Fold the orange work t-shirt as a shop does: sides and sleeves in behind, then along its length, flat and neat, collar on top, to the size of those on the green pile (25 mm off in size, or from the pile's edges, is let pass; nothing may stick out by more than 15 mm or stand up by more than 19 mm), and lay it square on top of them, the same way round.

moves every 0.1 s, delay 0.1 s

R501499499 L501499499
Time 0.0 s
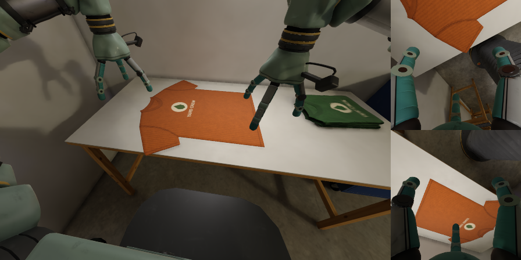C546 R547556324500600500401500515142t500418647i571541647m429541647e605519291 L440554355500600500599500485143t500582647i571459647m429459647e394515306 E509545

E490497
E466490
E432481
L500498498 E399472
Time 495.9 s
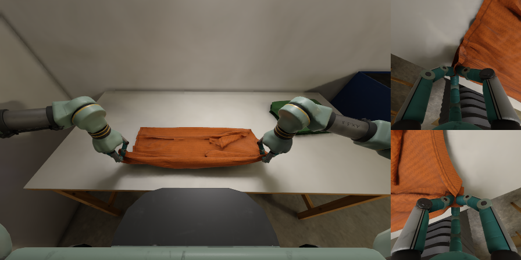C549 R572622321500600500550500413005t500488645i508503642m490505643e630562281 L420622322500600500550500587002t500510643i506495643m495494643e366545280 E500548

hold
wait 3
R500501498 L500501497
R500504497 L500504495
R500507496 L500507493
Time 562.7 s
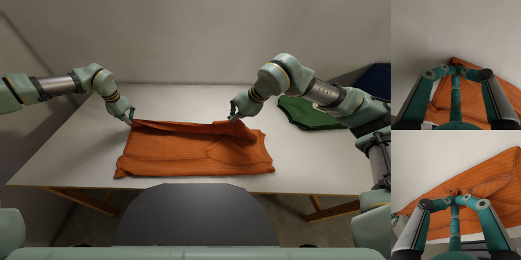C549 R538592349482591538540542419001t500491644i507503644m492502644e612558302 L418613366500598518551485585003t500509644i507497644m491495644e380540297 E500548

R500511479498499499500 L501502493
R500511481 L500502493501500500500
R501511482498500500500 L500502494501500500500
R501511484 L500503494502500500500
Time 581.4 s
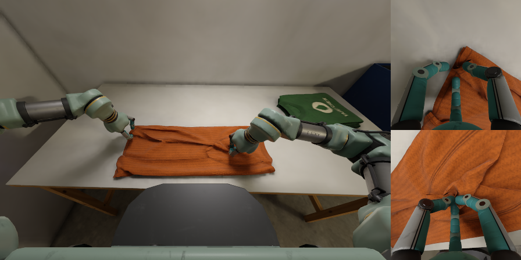C549 R540621330485594530542534416001t500491644i507503644m492502644e616574295 L418622356500595532550472582032t500524647i520488647m479488647e371546287 E500548

L501500487491500500500
L501500487492500500500
L501500486493500501500
L500501486493500501500
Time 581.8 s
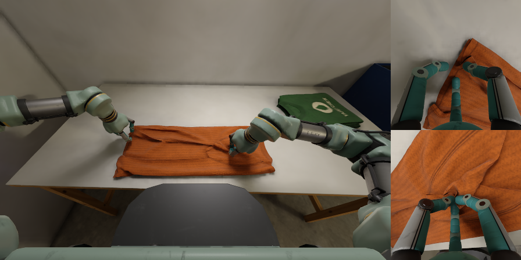C549 R540621330485594530542534416001t500491644i507503644m492502644e616574295 L418623352501598522551481584033t500524647i521488647m479488647e372545288 E500548

L500501486494500500500
L500500486495500500500
L500499486
L500499487
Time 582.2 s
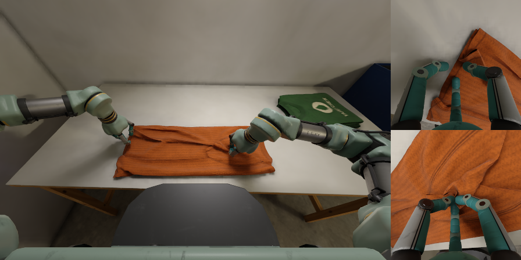C549 R540621330485594530542534416001t500491644i507503644m492502644e616574295 L418623347500599515551487585033t500524647i521488647m479488647e372545288 E500548

L500498488
L500497490
L501495492
L499491493
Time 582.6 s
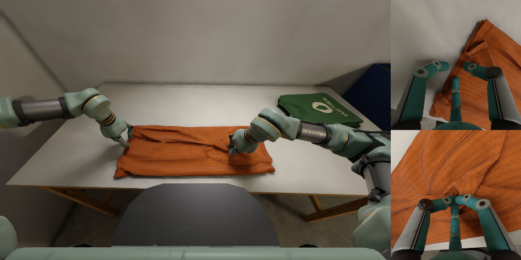C549 R540621330485594530542534416001t500491644i507503644m492502644e616574295 L417623343500599514551488585033t500524647i521488647m479488647e370544287 E500548

L498486495e499492497
L495479497e498489495
L493472499e498486494
L490466504e499486495
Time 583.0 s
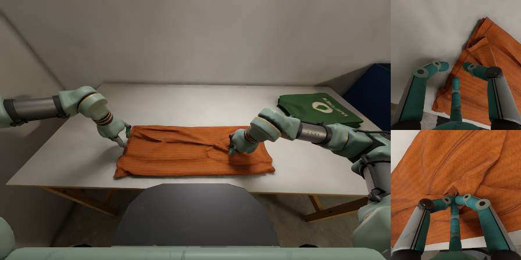C549 R540621330485594530542534416001t500491644i507503644m492502644e616574295 L417620342500599514551488585033t500524647i521488647m479488647e369542285 E500548

L488463508e500485496
L488465512e502485499
L490469514
L494478511
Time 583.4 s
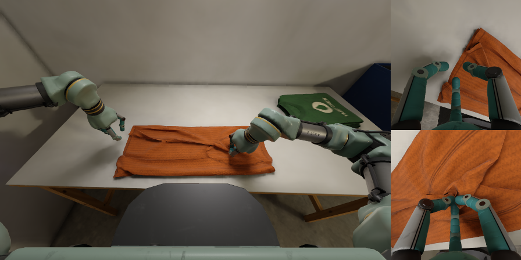C549 R540621330485594530542534416001t500491644i507503644m492502644e616574295 L413609344500599514551488585033t500524647i521488647m479488647e369537282 E500548

hold
hold
hold
hold
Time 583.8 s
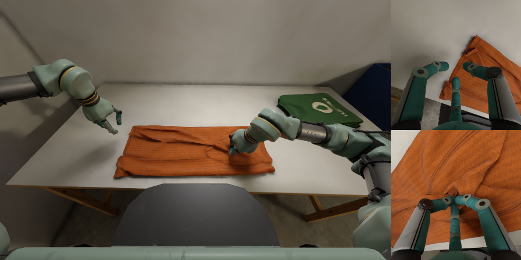C549 R540621330485594530542534416001t500491644i507503644m492502644e616574295 L411604347500599514551488585033t500524647i521488647m479488647e369535283 E500548

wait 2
L505500502499500500500t500503500i503498500m497498500
L509502504497500500500
L513504507496500500500t500506500i505497500m495497500
L515506508495500500500t500503500i503499500m498498500
